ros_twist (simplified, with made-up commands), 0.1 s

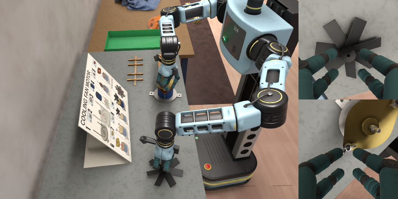R 422 68 124, 0 0 -100, -87 -49 0, 14, tips 19 -15 131, 19 15 131, -19 15 131, -19 -15 131. L 512 425 63, 0 0 -100, -49 -87 0, 32, tips 19 24 131, 19 -24 131, -19 -24 131, -19 24 131. Base. Camera 623 884 866, -10 -70 -70, -99 17 -3

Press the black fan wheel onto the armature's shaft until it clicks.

right_twist: {linear: {x: -0.021, y: -0.039, z: 0.001}, angular: {x: 0.01, y: -0.01, z: 2.11}}
right_gripper: {position: 0.014}
right_thumb: {thumb_x: 0.000, thumb_y: 0.000, thumb_z: 0.000}
right_index: {index_x: 0.000, index_y: 0.000, index_z: 0.000}
right_middle: {middle_x: 0.000, middle_y: 0.000, middle_z: 0.000}
right_ring: {ring_x: 0.000, ring_y: 0.000, ring_z: 0.000}
left_twist: {linear: {x: 0.000, y: 0.000, z: 0.000}, angular: {x: 0.00, y: 0.00, z: 0.00}}
left_gripper: {position: 0.032}
left_thumb: {thumb_x: 0.000, thumb_y: 0.000, thumb_z: 0.000}
left_index: {index_x: 0.000, index_y: 0.000, index_z: 0.000}
left_middle: {middle_x: 0.000, middle_y: 0.000, middle_z: 0.000}
left_ring: {ring_x: 0.000, ring_y: 0.000, ring_z: 0.000}
cmd_vel: {linear: {x: 0.000, y: 0.000}, angular: {z: 0.00}}
